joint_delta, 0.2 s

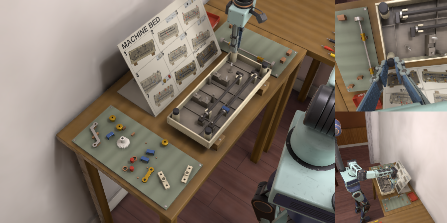R joints 98 73 80 98 -74 78 4, 360 -398 114, 0 0 -100, 12 99 0, 19. Torso joints 441. Base. Camera 160 663 1093, 25 -56 -79, -92 -40 -1

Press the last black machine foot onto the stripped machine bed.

R499502496501497496501482 B500500500
